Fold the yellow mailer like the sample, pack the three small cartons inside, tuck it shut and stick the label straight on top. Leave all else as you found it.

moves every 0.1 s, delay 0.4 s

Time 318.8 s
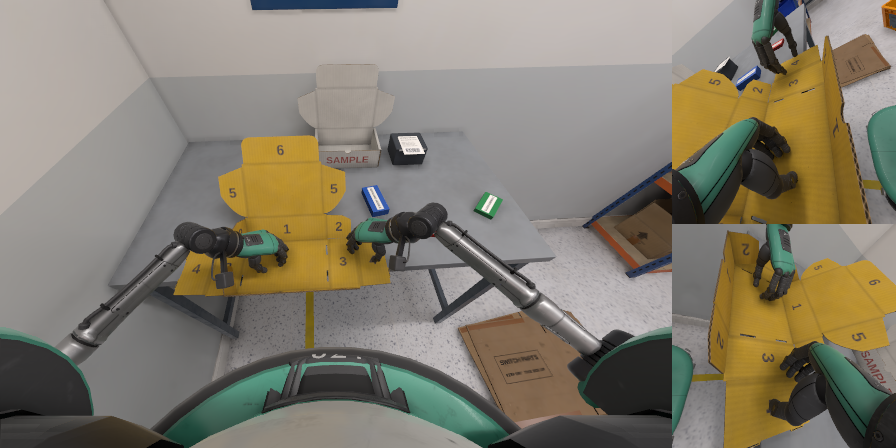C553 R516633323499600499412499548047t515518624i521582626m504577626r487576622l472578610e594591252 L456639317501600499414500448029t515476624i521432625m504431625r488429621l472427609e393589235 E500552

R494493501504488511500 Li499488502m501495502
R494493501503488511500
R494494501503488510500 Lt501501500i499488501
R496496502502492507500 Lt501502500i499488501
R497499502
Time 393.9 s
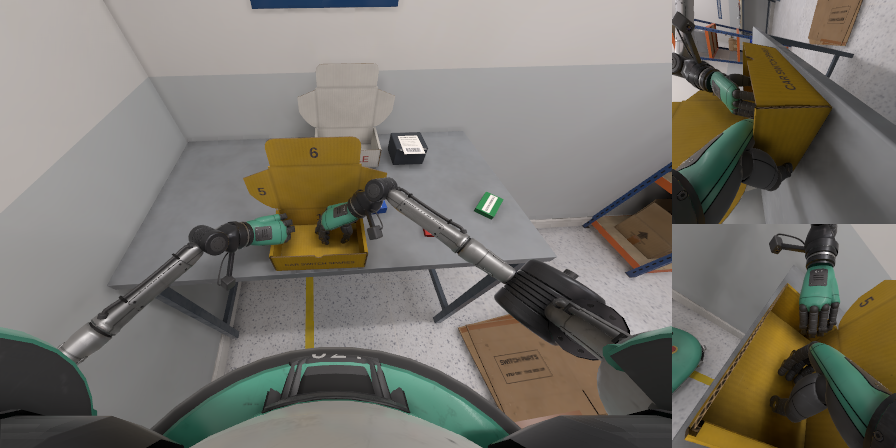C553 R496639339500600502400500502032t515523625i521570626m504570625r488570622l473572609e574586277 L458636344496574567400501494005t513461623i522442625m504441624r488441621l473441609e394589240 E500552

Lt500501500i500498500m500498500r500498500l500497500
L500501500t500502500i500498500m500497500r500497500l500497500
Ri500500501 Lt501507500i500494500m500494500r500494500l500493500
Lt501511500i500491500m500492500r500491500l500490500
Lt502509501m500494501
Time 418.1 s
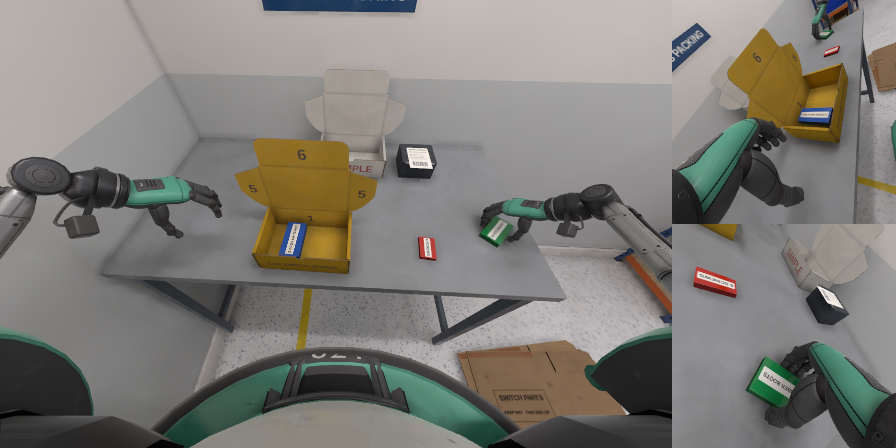C553 R619640346500600500432501574063t515507625i521585625m504584625r488586622l472580609e611571254 L422600324506600507421509439072t515497624i521410625m504409625r487409622l473411609e381574229 E500552

Rt500501500i500499500m500499500r500495500l500503500
Rt500507500i500499500l500504500
Rt500513499i500497499m500497499r500499500
Rt500514499i500496499
R500497500t500514498i500494499m500496499r500498499
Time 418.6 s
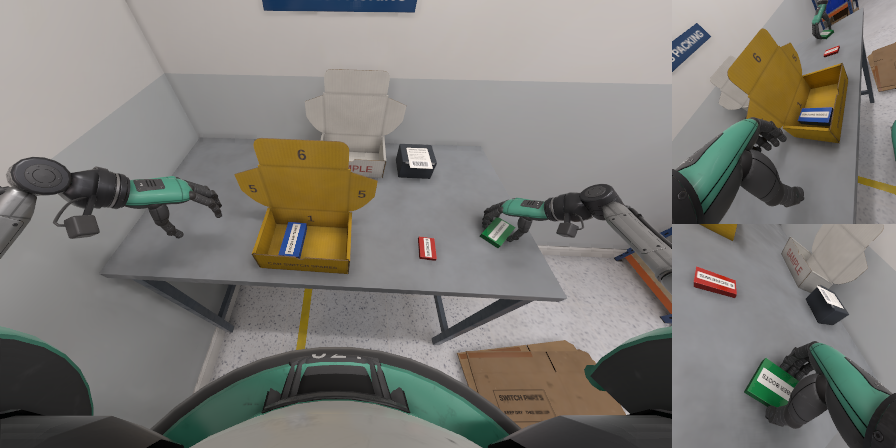C553 R619640346500600500432501574056t515509625i521579625m504579626r488579622l472572609e611571255 L422600324506600507421509439072t515497624i521410625m504409625r487409622l473411609e381574229 E500552

R500485500t499513499i500493500m500495500l500498500
R500472500t499512499m500495499
R500464500r500498500l500499500
R500465500
R500477500
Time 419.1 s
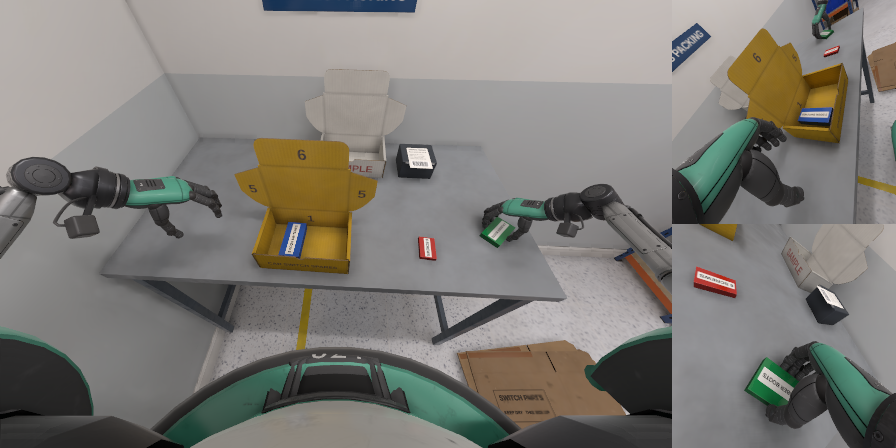C553 R619639346500600500432501574053t516511624i521579625m504579625r487578622l472576609e611571254 L422600324506600507421509439072t515497624i521410625m504409625r487409622l473411609e381574229 E500552

hold
hold
R500500500
hold
hold
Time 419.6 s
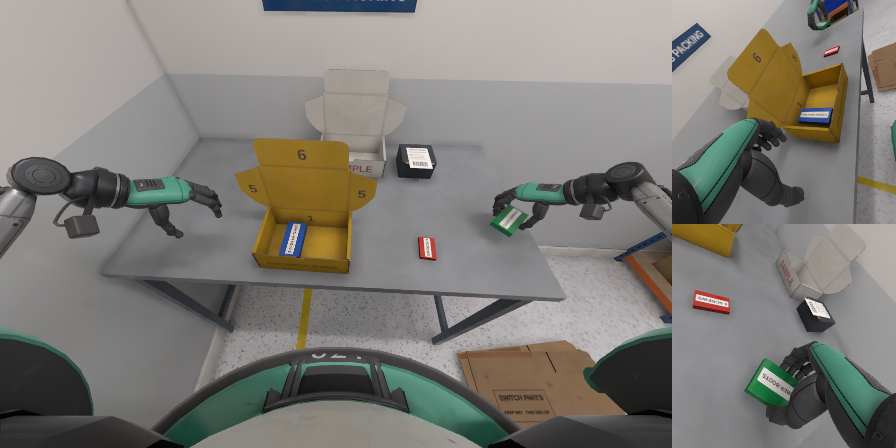C553 R619625346501600500432501574053t516511624i521579625m504578625r487578622l473575609e616565251 L422600324506600507421509439072t515497624i521410625m504409625r487409622l473411609e381574230 E500552

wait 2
R497478499
R491459498500499500500e512480491
R476460494500498500500
R458478488500497500500
R448491485500497500500
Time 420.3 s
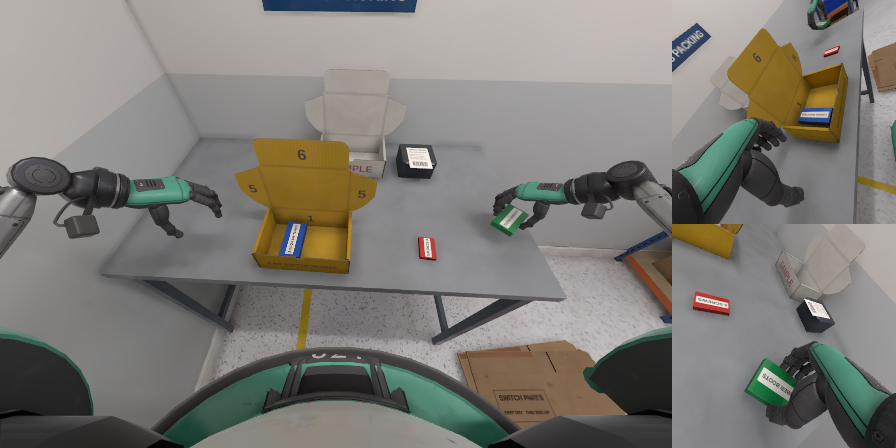C553 R618624346500600499432501574053t516511624i521579625m504578625r487578622l473575609e615565251 L422600324506600507421509439072t515497624i521410625m504409625r487409622l473411609e381574229 E500552

R446496485500496501500
R446499486499496501500
R446499486499496501500
R446499486500497501500
R446499485500497501500
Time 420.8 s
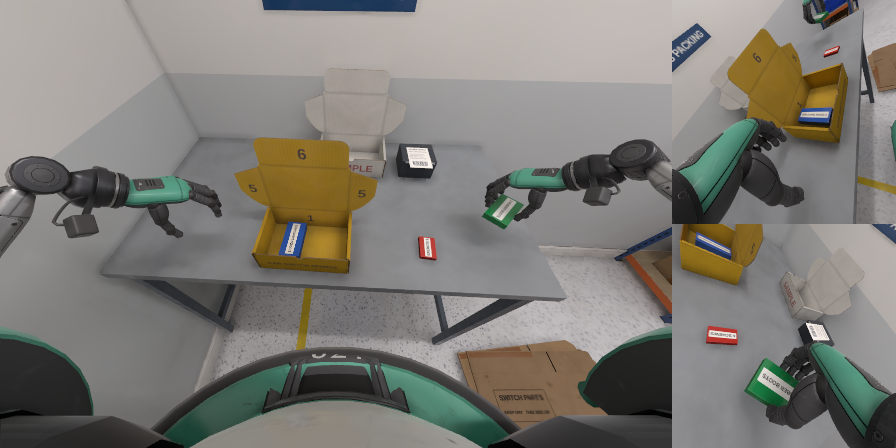C553 R601610341501600500429501571053t516511624i521579625m504578625r487578622l473575609e621556244 L422600324506600507421509439072t515497624i521410625m504409625r487409622l473411609e381574230 E500552

R446499485500496501500
R446498486500496500500
R446499486500496500500
R446499486500496501500
R445499487500495501500
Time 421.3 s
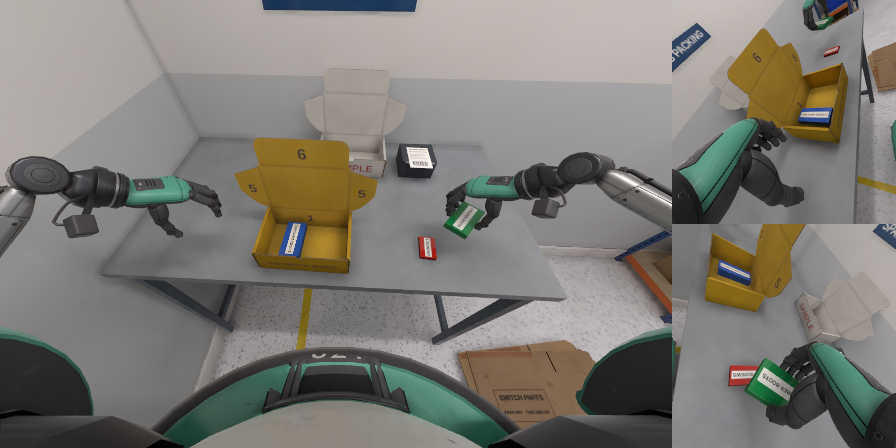C553 R573610334500600499425501566053t516511624i521579625m504578625r487578622l473575609e622555242 L422600324506600507421509439072t515497624i521410625m504409625r487409622l473411609e381574229 E500552

R445499488500494500500
R445499491500492500500
R445500494500490501500
R444500498500487501500
R444501501500485500500
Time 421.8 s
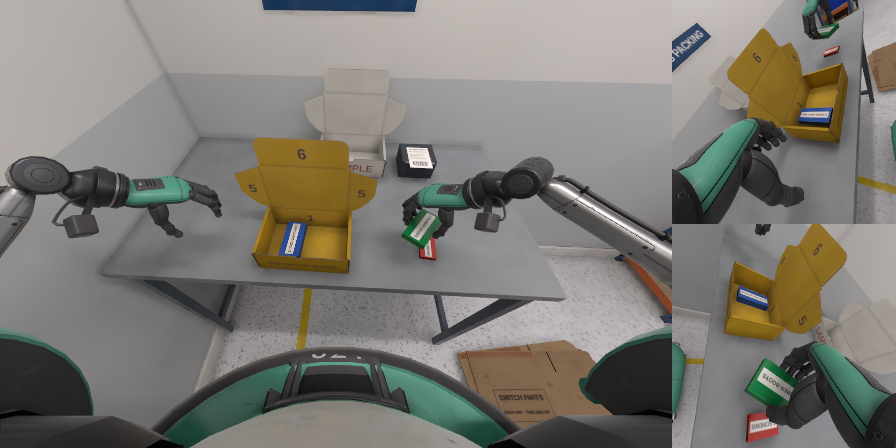C553 R545610327500600499420500560053t516511624i521579625m504578625r487578622l473575609e617564247 L422600324506600507421509439072t515497624i521410625m504409625r487409622l473411609e381574229 E500552

R444501504500484500500
R444502506500483501500
R446503510501482501500
R449506514501482501500
R456515518500484500500
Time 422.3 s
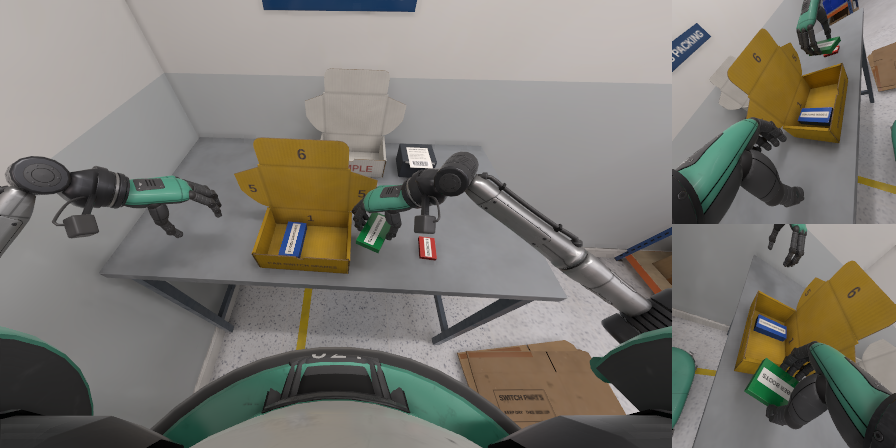C553 R516610325500600499409501541053t516511624i521579625m504578625r487578622l473575609e602578261 L422600324506600507421509439072t515497624i521410625m504409625r487409622l473411609e381574229 E500552

R466525520500486500500
R481535514501492501500
R493542506501497501500
R500544500
R502539500t498513499m500496500r501498500
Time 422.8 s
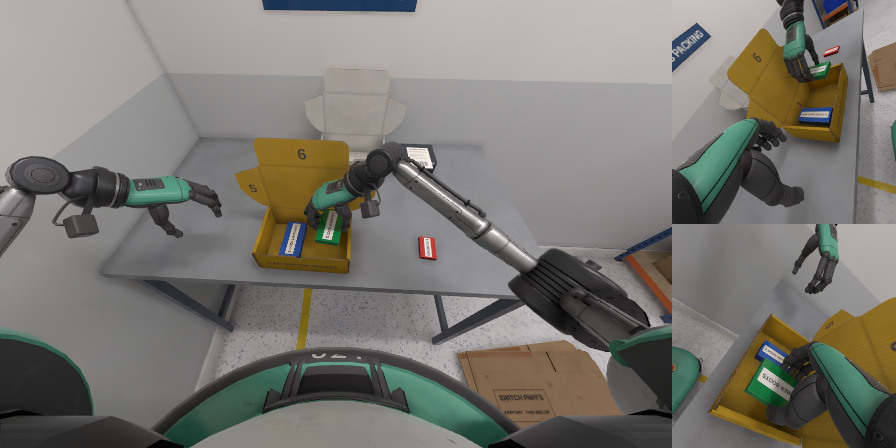C553 R489616333501600499400501510053t516511624i521579625m504578625r487578622l473575609e576582281 L422600324506600507421509439072t515497624i521410625m504409625r487409622l473411609e381574229 E500552

R501530500
R500522500
R500512499
hold
hold
